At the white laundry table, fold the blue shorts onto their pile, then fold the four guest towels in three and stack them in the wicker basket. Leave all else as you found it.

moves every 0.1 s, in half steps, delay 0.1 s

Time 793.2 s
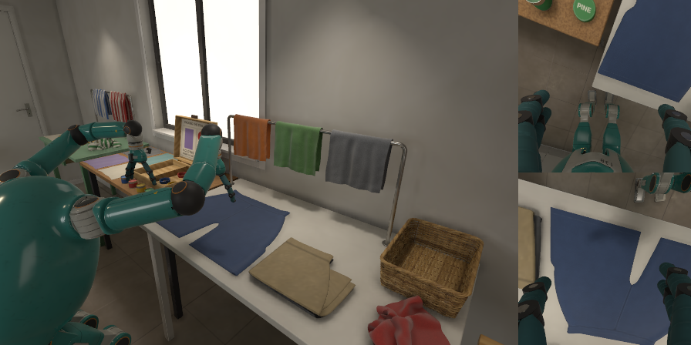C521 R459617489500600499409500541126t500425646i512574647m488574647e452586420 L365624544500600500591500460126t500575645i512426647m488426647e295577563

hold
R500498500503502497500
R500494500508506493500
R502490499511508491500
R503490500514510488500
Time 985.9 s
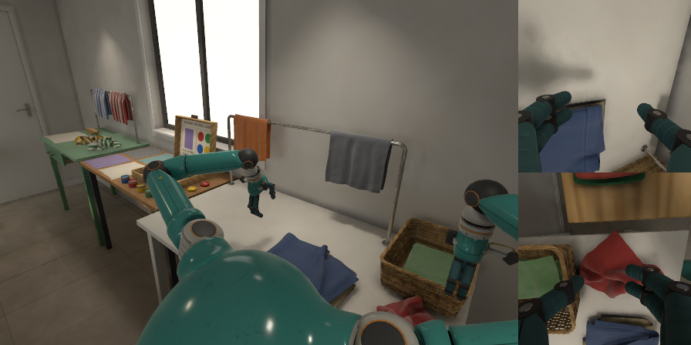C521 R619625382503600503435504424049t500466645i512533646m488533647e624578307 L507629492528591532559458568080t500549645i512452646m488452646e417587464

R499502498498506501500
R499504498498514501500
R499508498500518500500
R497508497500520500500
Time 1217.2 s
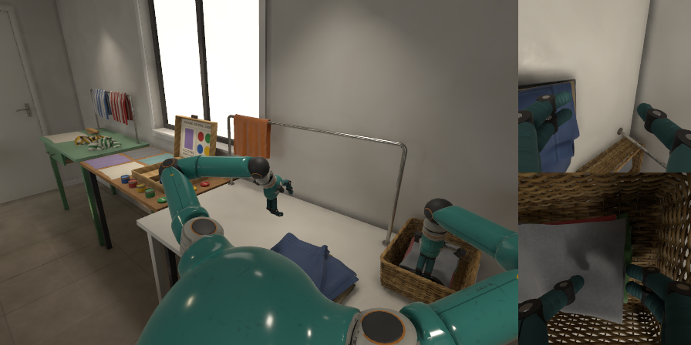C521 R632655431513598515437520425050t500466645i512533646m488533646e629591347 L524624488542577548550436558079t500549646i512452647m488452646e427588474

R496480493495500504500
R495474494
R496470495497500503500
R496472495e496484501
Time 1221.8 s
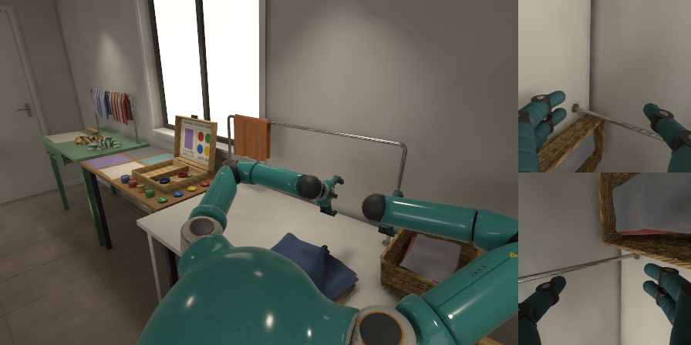C521 R608615447557547568470588464094t500444645i512555647m488555646e623577351 L570615479557547568530412536095t500557646i512445647m488445647e476591483

B499507500
B499509500
B499511500
B499512500
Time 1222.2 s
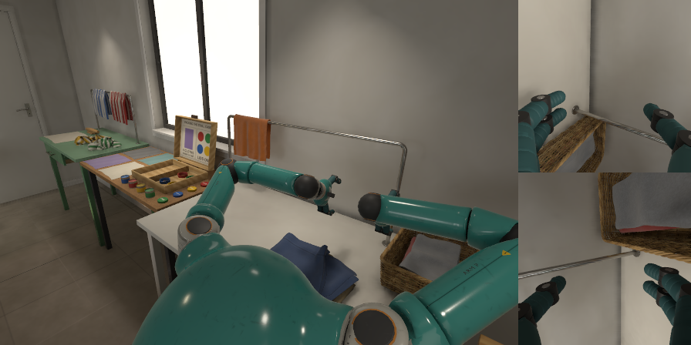C521 R606615449557547568470588464094t500444645i512555647m488555646e620577353 L567615481557547568530412536095t500557646i512445647m488445647e474591484

B499514500
B498516500
B498518500
B498520500
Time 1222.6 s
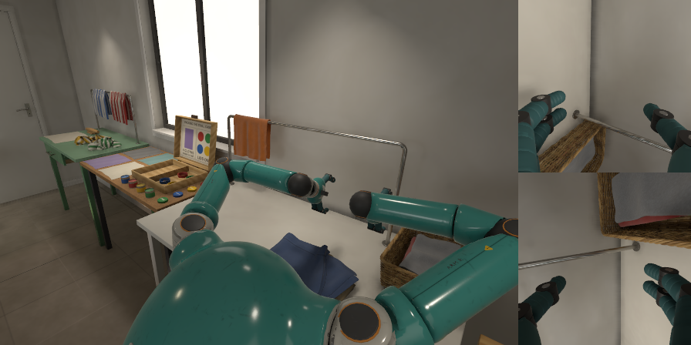C521 R601615452557547568470588464094t500444645i512555647m488555646e615577356 L563615484557547568530412536095t500557646i512445647m488445647e469591488

B498522500
B497524499
B497525499
B497526500
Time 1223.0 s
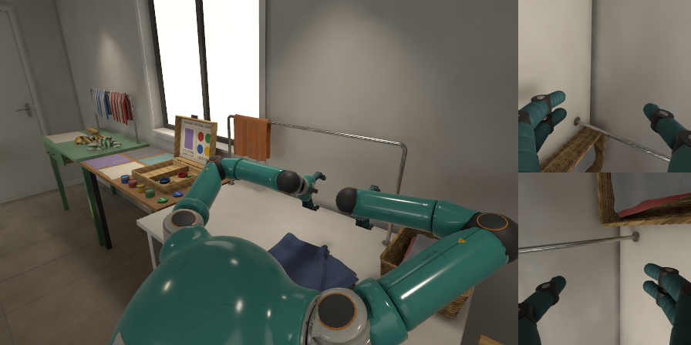C521 R593615458557547568470588464094t500444645i512555647m488555646e607577361 L555615490557547568530412536095t500557646i512445647m488445647e461591493

B497527500
B497529500
B497530500
B497532500
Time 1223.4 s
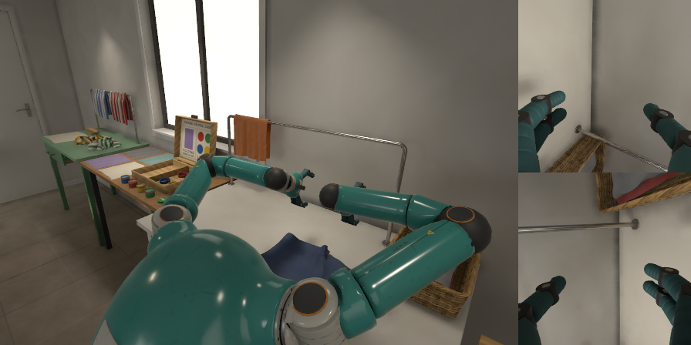C521 R583615464557547567470588464094t500444645i512555647m488555646e597577368 L545615496557547568530412536095t500557646i512445647m488445647e451591500

B497533500
B496534500
B496535499
B496536499
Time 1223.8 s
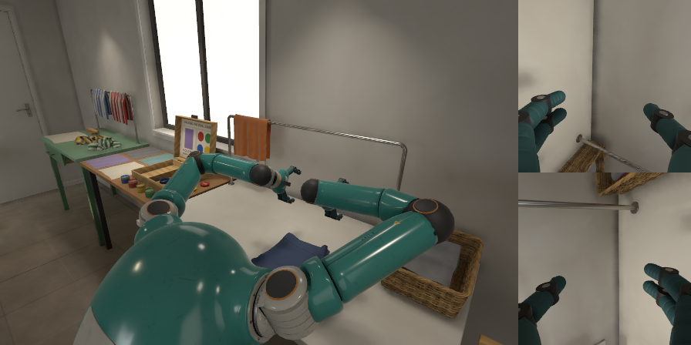C521 R571615473557547567470588464094t500444645i512555647m488555646e585577376 L533615505557547568530412536095t500557646i512445647m488445647e439591508

B496537500
L498500501 B496538500
B496538500
B496538500
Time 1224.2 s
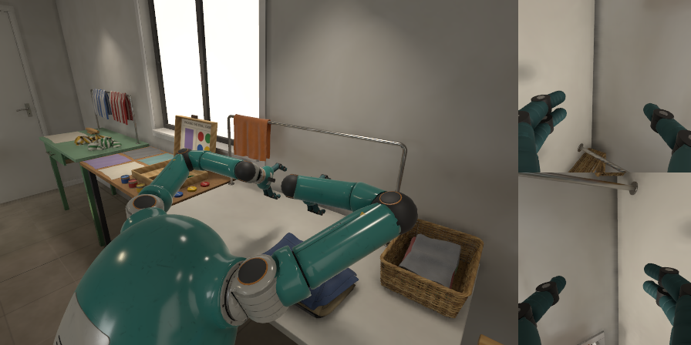C521 R557615482557547567470588464094t500444645i512555647m488555646e572577386 L519615514557547568531412536095t500557646i512445647m488445647e426591518

B496539500
B496540499
B496540499
B496540500
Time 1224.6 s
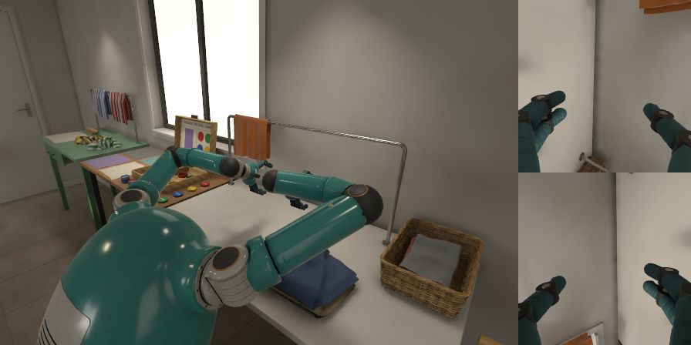C521 R543615491557547567470588464094t500444645i512555647m488555646e558577395 L505615524557547567531412536095t500557646i512445647m488445647e412591528

B496540500
B496540500
B496540500
B496540500
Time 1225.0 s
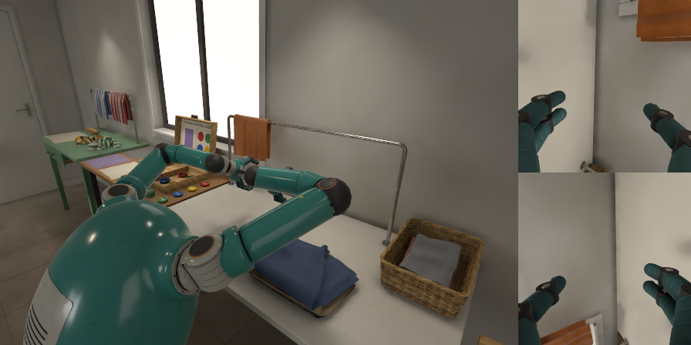C521 R529615502557547567470588464094t500444645i512555647m488555646e543577405 L490615534557547567531412536095t500557646i512445647m488445647e397591538

B496540499
B496539499
B496538500
B496538500
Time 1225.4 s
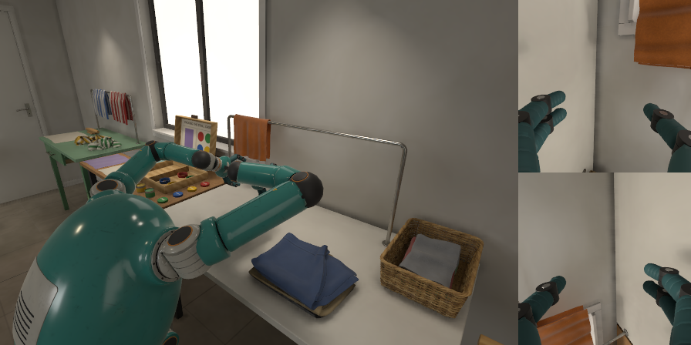C521 R514615512557547567470588464094t500444645i512555647m488555646e529577415 L476615544557547567531412536095t500557646i512445647m488445647e383591548

B496537500
B496537500
B496536500
B496534499
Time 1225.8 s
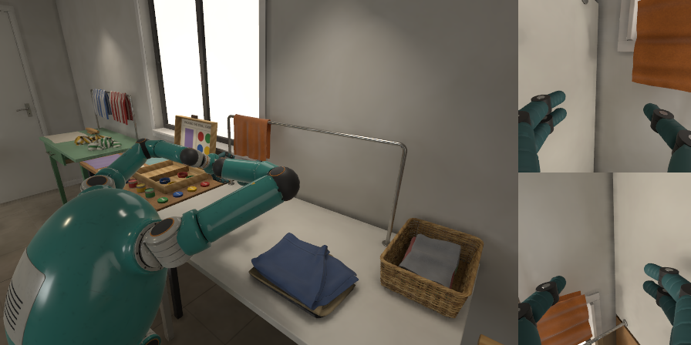C521 R500615521557547567470588464094t500444645i512555647m488555646e515577425 L462615554557547567531412536095t500557646i512445647m488445647e369591557

B496533499
B497533500
B497532500
B497530500
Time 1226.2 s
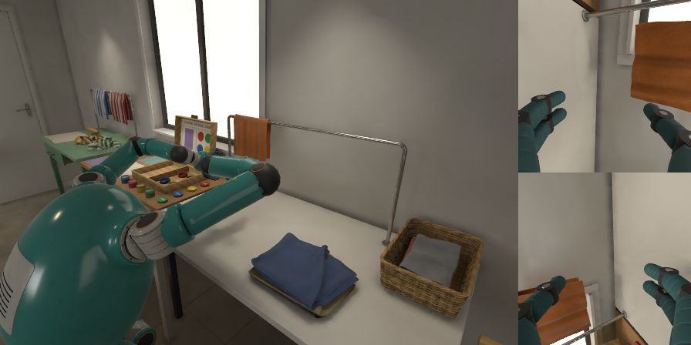C521 R488615529558547567470588464094t500444645i512555647m488555646e502577433 L450614562557547567531412536095t500557646i512445647m488445647e357591566

B497528500
B497527500
B497525500
B497524500
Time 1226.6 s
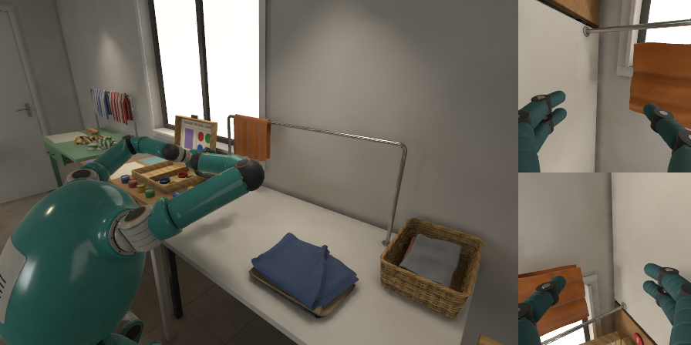C521 R478615537558547567470588464094t500444645i512555647m488555646e492577441 L440615569557547567531412536095t500557646i512445647m488445647e346591573

B498523500
B498521499
B498519499
B498517500
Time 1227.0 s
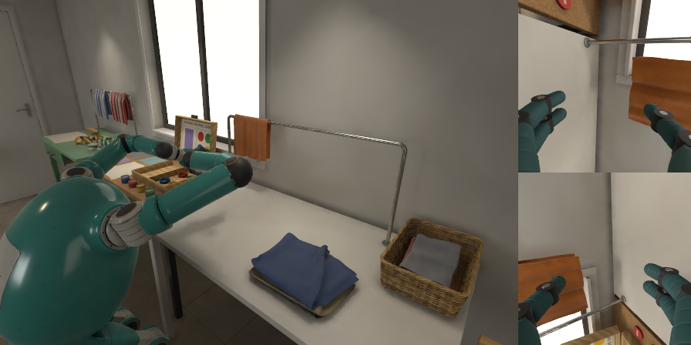C521 R469615543558547567470588464094t500444645i512555647m488555646e484577446 L431615575557547567531412536095t500557646i512445647m488445647e338591579

B498515500
B499514500
B499512500
B499510500
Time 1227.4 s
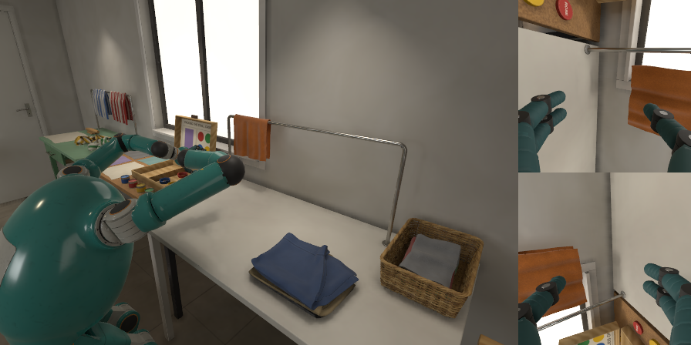C521 R464615546558547567470588464094t500444645i512555647m488555646e478577450 L426614579557547567531412536095t500557646i512445647m488445647e332591583

B499508500
B499506500
B500504500
hold
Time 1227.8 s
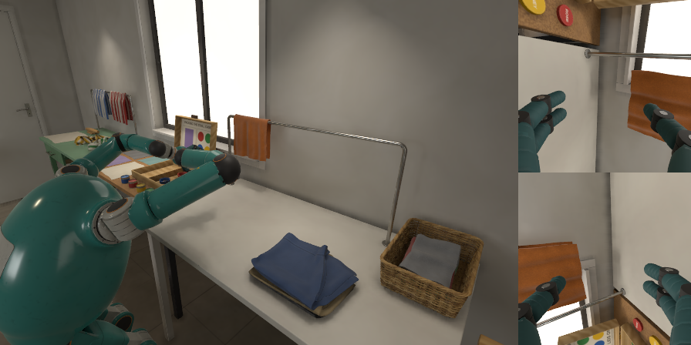C521 R461615549558547567470588464094t500444645i512555647m488555646e475577452 L423615581557547567531412536095t500557646i512445647m488445647e329591585

hold
hold
hold
hold
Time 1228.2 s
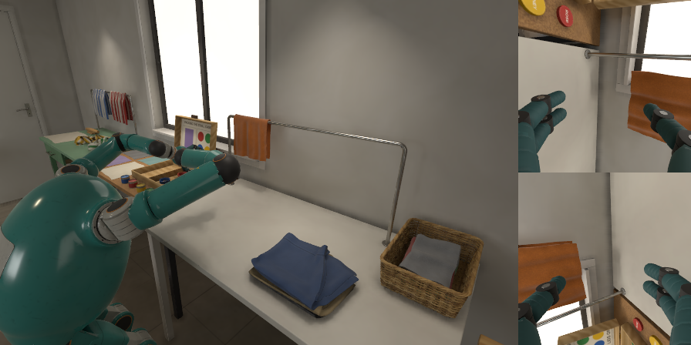C521 R461615549558547567470588464094t500444645i512555647m488555646e475577453 L423615581557547567531412536095t500557646i512445647m488445647e329591586

R501500502t500501500i500499500m500499500 L501500502t500499500
R508502509505500496500t500501500i500499500m500500501 L509502508505500496500
R514502519509500492500m500499500 L517502517509500492500
R519504528512500490500 L524504524512500490500
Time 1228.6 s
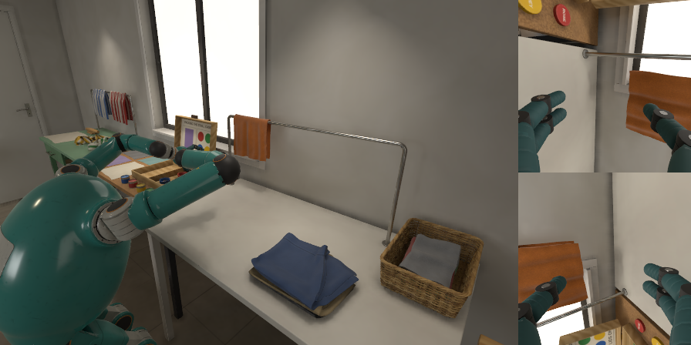C521 R462615550559544568471590467093t500444645i512555647m488555647e475578453 L424615583558544568529410533094t500556646i512445647m488445647e329592586

R523504533515500487500m500500499 L526504530515500487500
R526504536517498486500m500499500 L530506532518500487500t500496500i500503500m500503500
R528502536518498484500i500499500 L533506532519500486500t500498500i500502500m500502500
R531504539520500483500t500504500i500496500m500496500 L537506534520500483500t500494500i500504500m500505500
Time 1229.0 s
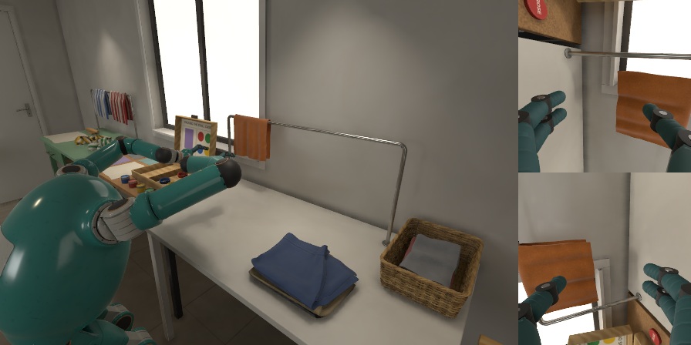C521 R467615558562530573481595477093t500444645i512555647m488554646e475582456 L430615589562530573520405523092t500555646i512446647m488446647e331596586

R531506542520500483500t500502500i500498500m500499500 L535504538521500482500t500500499i500501500m500501500
R532504544520500483500t500505500i500496500m500496500 L537506540521500482500t500497500i500503500m500504500
R532504544521500482500t500501500i500499500m500500501 L538506538520500483500t500501500i500500499m500499500
R533504545521498482500m500500501e497532527 L540506537520500483500i500500499
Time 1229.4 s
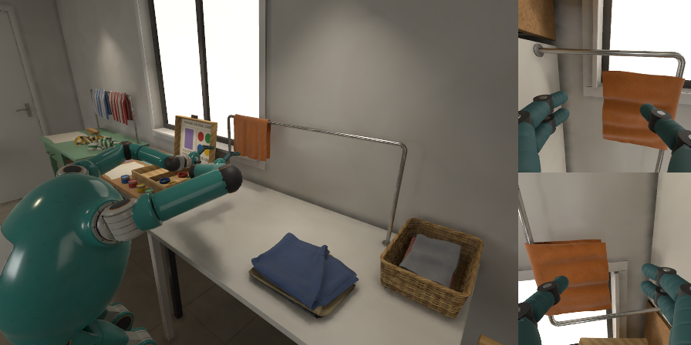C521 R474615567565511575493599492086t500448645i512552646m488552646e476589461 L439616598564511576507401508086t500552645i512448647m488449647e335602586

R534506542520498483500t500498500m500500501e495528528 L537506537523500483500i500501500m500499500
R531504542521500485500t500499500m500499500 L536504535521500485500i500500501
R528506539519500486500t500501500 L534504534518500484500i500501501
R527504535517500486500t500504500i500497500 L532506531518502484500t500499500m500501500
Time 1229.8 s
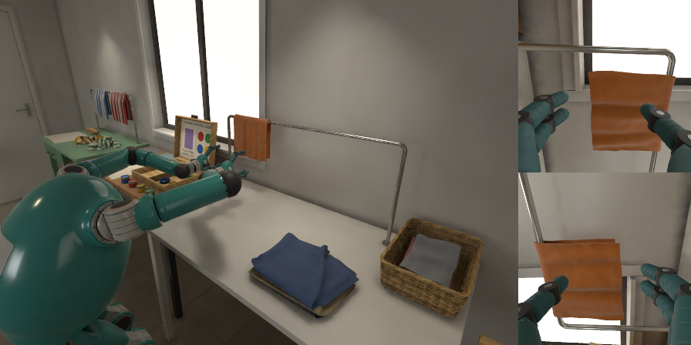C521 R481616577564491576506600507087t500447645i512551646m488551647e474596468 L447616606564491577495400493087t500553646i512449647m488448647e340609585

R526502533514498485500t500501500i500499500 L529506528517502486500i500500499
R522504529514498488500t500503500i500497500m500499500 L524502524514500488500t500495500i500503500m500503500
R517504523511500491500t500499500i500501500 L520502520511500491500t500500499i500499500m500501500
R510502512506500495500 L512502511t500500499i500500501
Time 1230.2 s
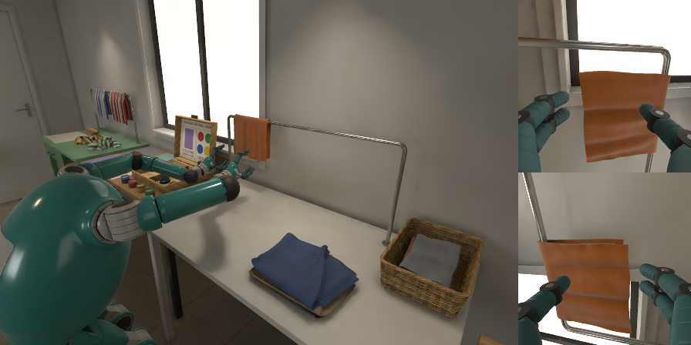C521 R487616584562476575515597518083t500450645i512549646m488551647e472603473 L453617612562476575485403482084t500550646i512450647m488450647e345615583

Ri500501500 L503502503502500499500t500502500i500499500
hold
hold
R517500520 L518496521
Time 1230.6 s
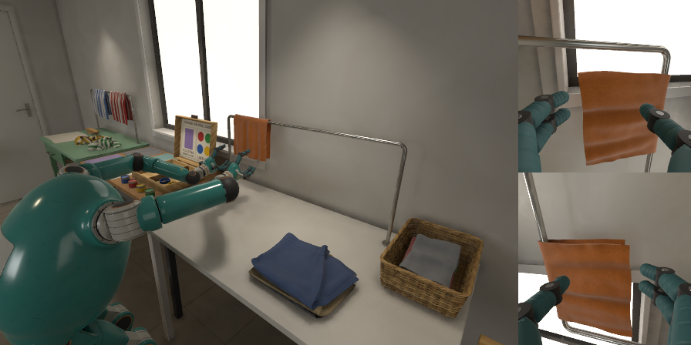C521 R487616585562474574517597520084t500449646i512550646m488550647e471605475 L454617613562474574483403480085t500552645i512449647m488450647e347616582

R533502538 L535494544e529494488
R538502544 L542496549501500502500e534494484
R537502542 L538498544
R532500541 L534498539
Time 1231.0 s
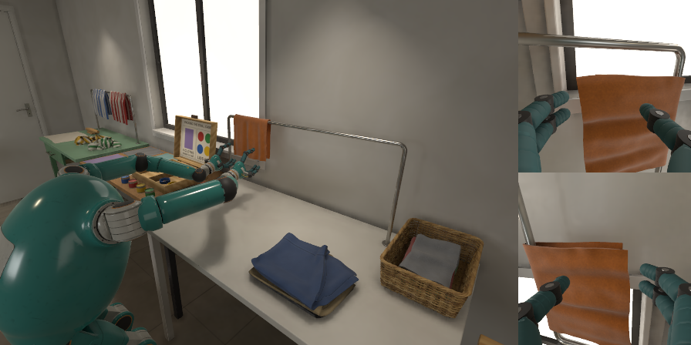C521 R494616593562474574517597520084t500448646i512550646m488550647e469607479 L462617622562474574484403480085t500552646i512449647m488450647e352616580

R530500538 L530498538
R525494529e480500523 L523494530
R517490520 L517490520
R510484512 L509484511
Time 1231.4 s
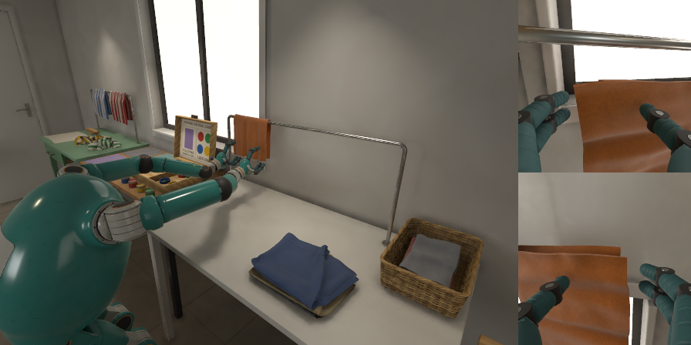C521 R500616600562474574517596520084t500448646i512550646m488550647e464609485 L468616629562474574484403480085t500552646i512449647m488450647e359617576

R505482506 L505480506
R500478500 L501480502
R497478497 L497480497
R496482495 L495482494
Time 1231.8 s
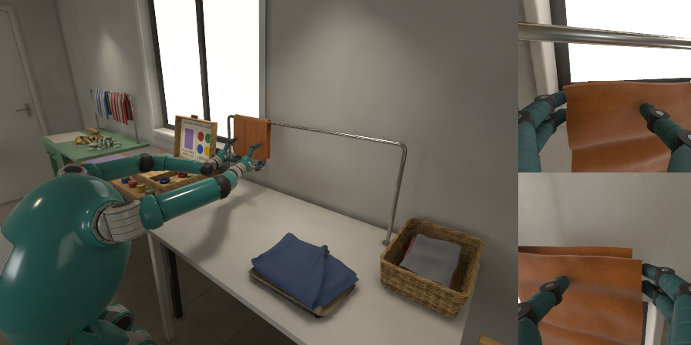C521 R501612601562474574517597520084t500448646i512550646m488550647e463607486 L468612630562474574484403480085t500552646i512449647m488450647e360615575

R495484494 L495484494
R493486492 L495486494
R492486491 L493486492
R492488491 L492488491
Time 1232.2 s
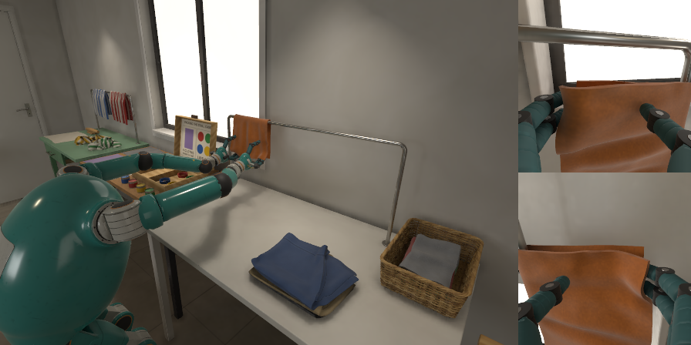C521 R500608600562474574516597520084t500448646i512550646m488550647e464605484 L467608629562474574484403480085t500552646i512449647m488450647e358613577

R492492491 L492492491
R495496494 L495496494
hold
hold
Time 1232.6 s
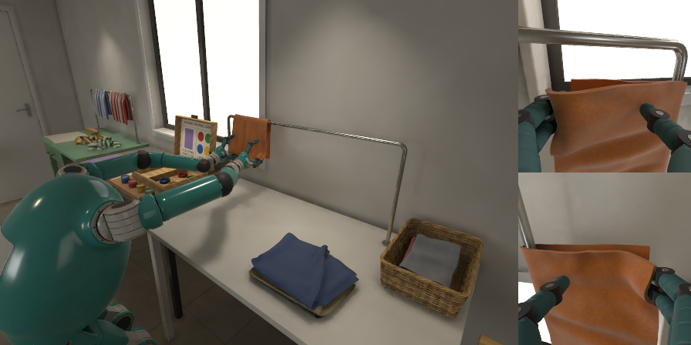C521 R499607598562474574517597520084t500448646i512550646m488550647e466603482 L466607627562474574484403480085t500552646i512449647m488450647e356612578

hold
hold
hold
R500504500t500503500i500497500m500499499 L500504500t500497500i500502500m500502500
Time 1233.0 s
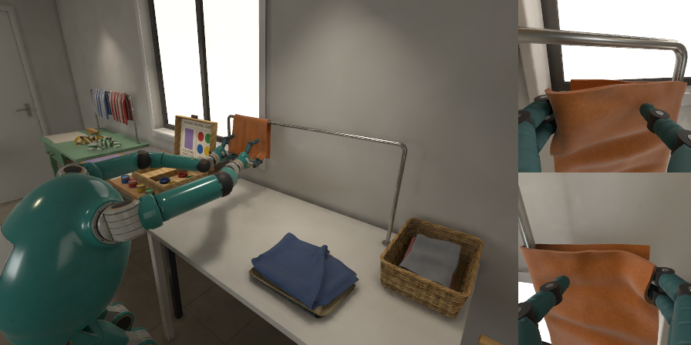C521 R499607598562474574517597520084t500448646i512550646m488550647e466603482 L466607627562474574484403480085t500552646i512449647m488450647e356612578

R501506502t500505500m500498500 L500506500t500495500i500503500m500503500
R503506503t500516499i500488500m500489500 L501506502t500483499i500512500m500512500
R501506502t500503500i500495500m500495500 L501506502t500496500i500505500m500505500
R501506502t500501500i500495500m500496500 L501508502i500505500m500505500
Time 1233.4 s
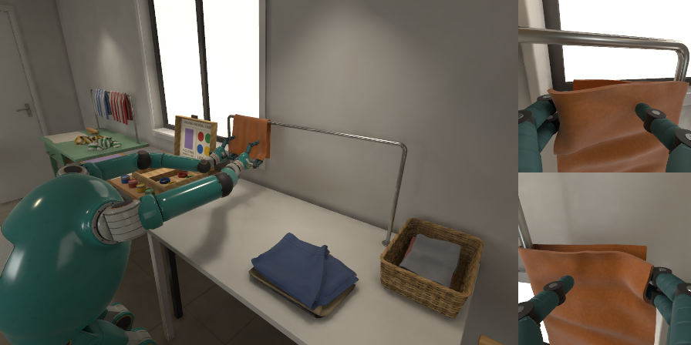C521 R499608599562474574517597520070t500457645i512544647m488545647e466604483 L466608627562474574484403480070t500543645i512455647m488456647e356612578

R501506502t500499500i500497500m500496500 L501506502t500502500i500504500m500504500
R501504502t500506500i500496500 L501506502t500494500i500505500m500505500
R502504499t500516498i500489499m500489499 L500506500t500479497i500514498m500514498
R500506500t500505500i500496500m500495500 L500506500t500466491i500524495m500524495
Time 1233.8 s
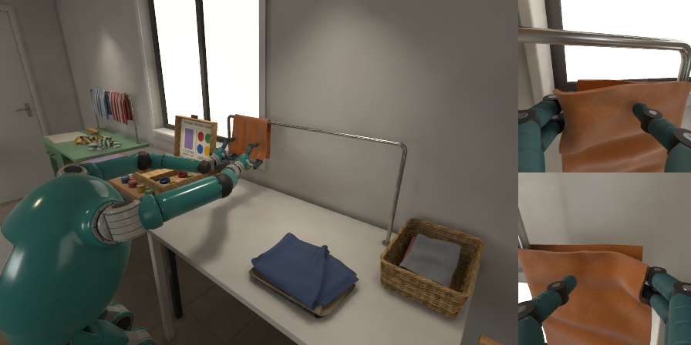C521 R499609599562474574517597520064t500459645i512540647m488541647e465604483 L466609628562474574484403480064t500541645i512460647m488461647e357613577

R501508502t500506499i500494499m500493499 L501506502t500464488i500528493m500528493
R501508502t500514497i500486498m500486498 L501508502t500475491i500523495m500523495
R501506502t500503500i500498500m500497500 L501508502t500489497
R501506502t500513498i500491499m500491499 L501506502t500503503i500501501m500501501
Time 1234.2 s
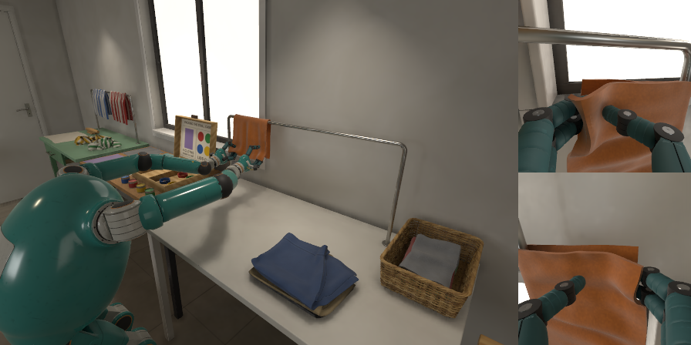C521 R499610599562474574517597520040t500472644i512529645m488529646e465605483 L466611628562474574484403480000t500504635i512488641m488488641e357614577

R501506502t500499502i500501501m500500501 L501506502t500514508i500492504m500491504
R501506502t500505500i500495500m500495500 L501506502t500523509i500484505m500484505
R501506502t500499501i500500501m500499500 L501506502t500517507i500488504m500488504
R501506502t500508498i500494499m500493499 L501506502t500510503
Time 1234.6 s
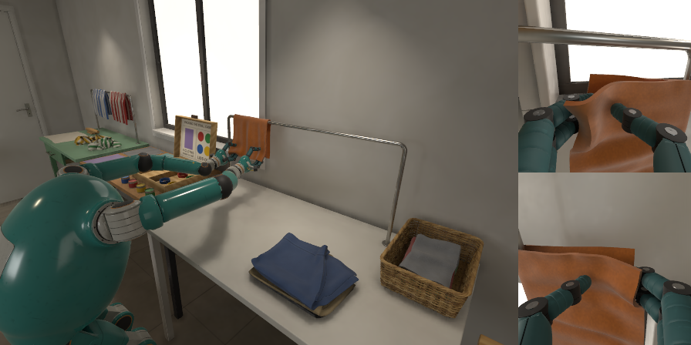C521 R500612599562474574517597520033t500476644i512526646m488526646e465606484 L467612628562474574484403480023t500520644i512480645m488480645e358615577

R501506502t500501501i500497501m500497501 L501506502t500502501i500499501
R498506501 L500506500t500493498i500505499m500505499
R498506501t500508498i500493499m500493499 L500506500t500483495i500513497m500512497
R501506502t500523491i500482494m500482494 L501506502t500473489i500520493m500520494
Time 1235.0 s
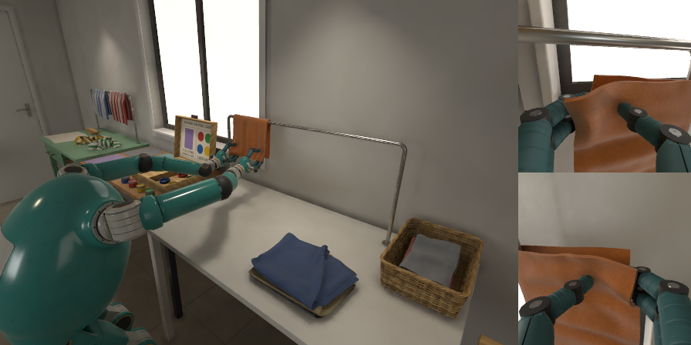C521 R500613600562474574517597520028t500478645i512523646m488523647e465607484 L467613628562474574484403480027t500522645i512478646m488478646e358616577

R503506500t500532484i500475490m500475490 L501506502t500472486i500523491m500523491
R501508502i500478491m500478491 L501506502t500478488i500519492m500520492
R501508502t500516491i500484494m500484493 L501506502t500485492i500515494m500515494
R501506502t500515493i500485495m500485495 L501506502i500514495m500514495
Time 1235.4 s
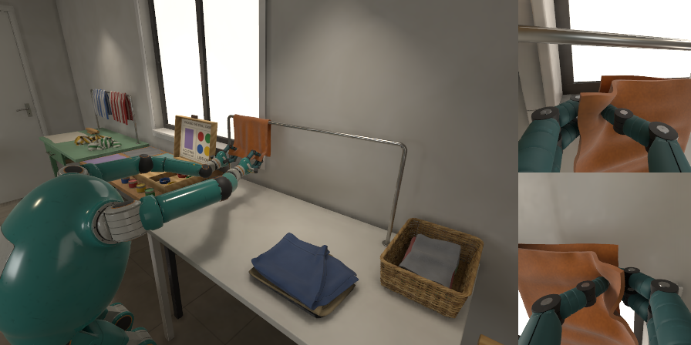C521 R500615600562474574517597520000t500496638i512509642m488509642e464608485 L467614629562474574484403480000t500504638i512492642m488492642e358616576

R501506502t500516492i500485494m500485494 L500506500t500484491i500515494m500515494
R501506502t500518490i500484493m500483493 L500506500t500483490i500516493
R501506502t500519489i500482492m500482492 L501506502t500482490i500516493m500516493
R501506502m500482491 L500506503t500481489
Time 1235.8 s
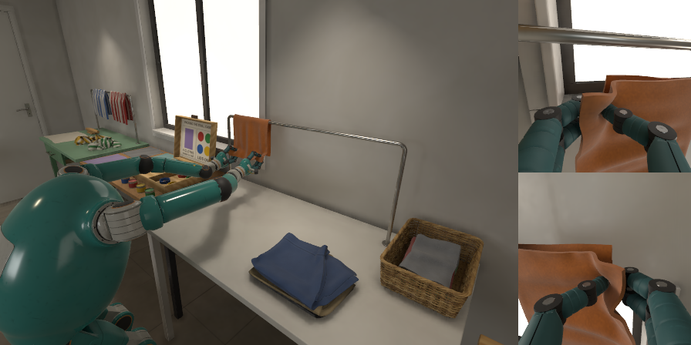C521 R500616600562474574517597520000t500496640i512509644m488509644e464609485 L467616629562474574484403480000t500505640i512493643m488493643e359617576

R500506500t500520488m500481491 L501506502i500517492m500517492
R500504500i500481491 L501504502t500480488
Li500518491
Rm500480490 Lm500517491
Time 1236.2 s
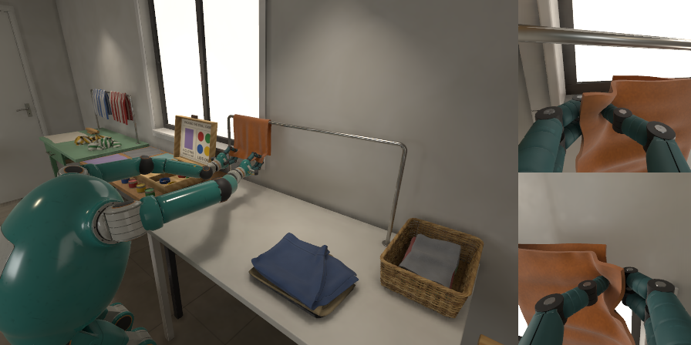C521 R500617600562474574517597520000t500497641i512509644m488508645e464610485 L468617629562474574484403480000t500504641i512493644m488493644e359618576

Rt500521487 Lm500518491
hold
hold
Ri500480490 Li500519491
Lt500480487
hold
Lt500479487
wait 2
R492494491498500501500 L492494491m500518491e490486506
R486486481497500503500 L482488482498500501500
R481478474497500503500 L478480477496500501500m500519490
R478478471495500504500e517464477 L478478474494500502500i500519490
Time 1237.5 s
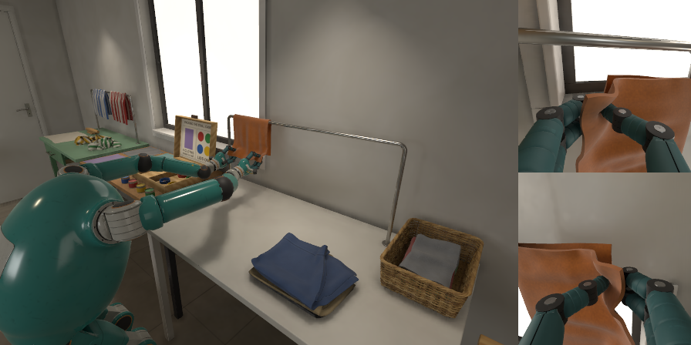C521 R498615598562476574515597519000t500497641i512508644m488508645e466608483 L465615626562475574484403481000t500504641i512493644m488493644e357615577

R478474471495502504500 L477474473495500504500
R477470470495502504500 L474472472495500504500
R475468468494500505500 L474468472494500505500
R477462467492500507500 L474462472492500507500
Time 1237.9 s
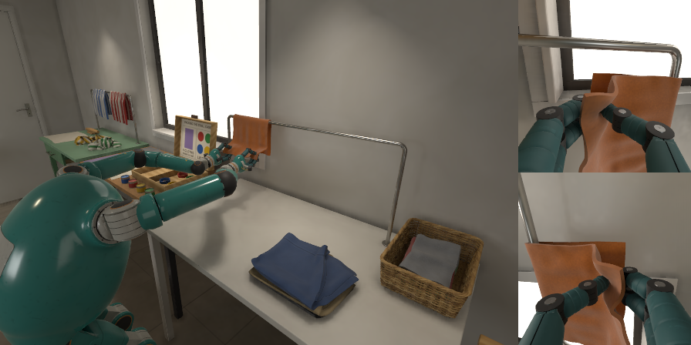C521 R493609591563481575512598515000t500497641i512508644m488508645e469600477 L459609620563480575487402485000t500504641i512493644m488493644e350611581

R477456470491500508500 L474456472491500508500
R477452470488500510500 L474454472487500509500
R477448470486500512500 L474448472485498510500
R478444471486500512500 L475444474486498512500
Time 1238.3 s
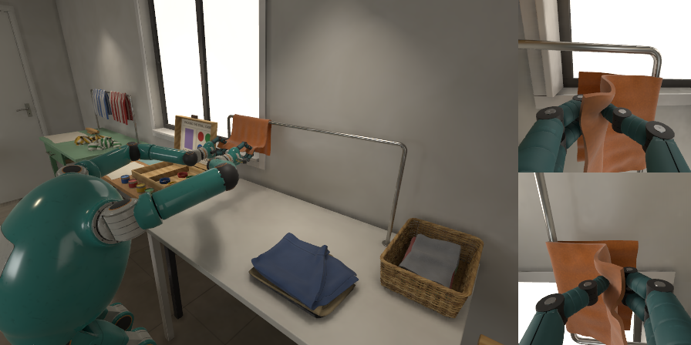C521 R488600584564491576506600507000t500497641i512508644m488509645e472591470 L453600614564490576493400493000t500504641i512493644m488493644e344603583

R479444473486500512500e495444470 L476442476486500512500e480444499
R479444473486500512500e492446472 L476444476485500510500
R479444473486500512500e491450474 L478444477485500510500
R482446476486500512500e491454474 L479446479486500512500
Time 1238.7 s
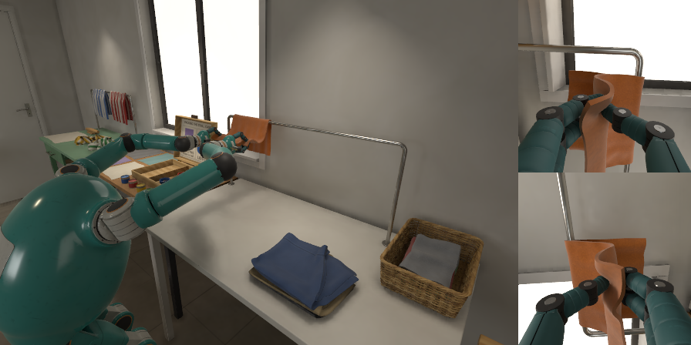C521 R483588578564504576497600497000t500497641i512508644m488509645e471579464 L448588608564504577502400503000t500504641i512493644m488493644e340591583

R485450479485500513500 L482450479485500513500
R486452481485500513500 L483452480483500514500
R486454481484500512500 L483456483482498513500
R487456482484500512500 L484458485484498512500
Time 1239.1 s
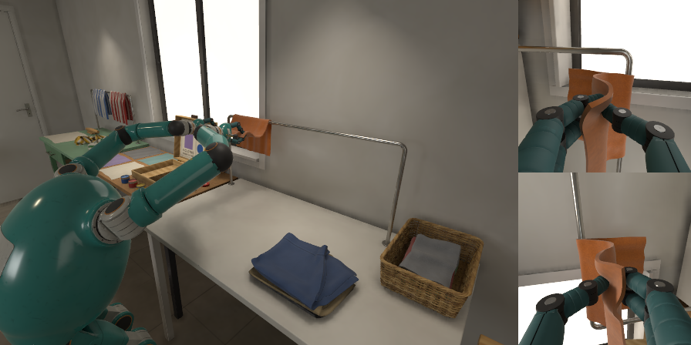C521 R480577573563519575488598485000t500497641i512508644m488509645e469570459 L444577604563519575512402514000t500504641i512493644m488493644e338582581

R488460484486500512500m500479489 L487462485486500512500
R490464485486500512500 L488464486486500512500
R490468488488500510500 L490468488488500510500
R491470489489500509500 L491470489489500509500
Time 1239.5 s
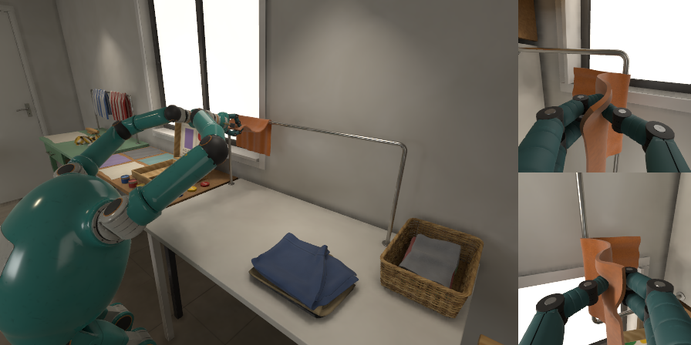C521 R477569570561532573480595475000t500497641i512508644m488509645e465564457 L441569600561532573520405525000t500504641i512493644m488493644e338575578

R495474491489500509500 L493474492491500508500
R496478493491500508500 L495480494491500508500
R496488495 L496488495
L497496500
